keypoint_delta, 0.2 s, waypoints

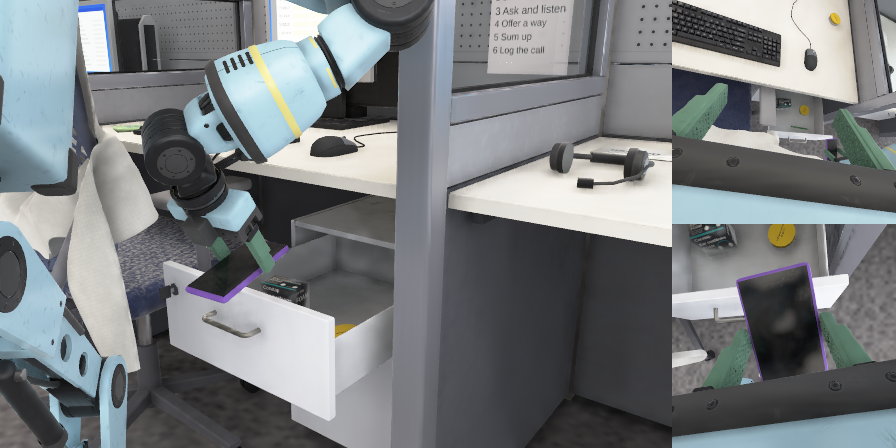R -133 283 802, 29 83 48, 85 1 -53, 71. L -489 -199 1128, 66 64 39, 66 -25 -71, 110. Camera 530, 0 28 96, 100 1 0

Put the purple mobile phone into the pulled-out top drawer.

R500529501509499495492500506 L500500500500498501500500500
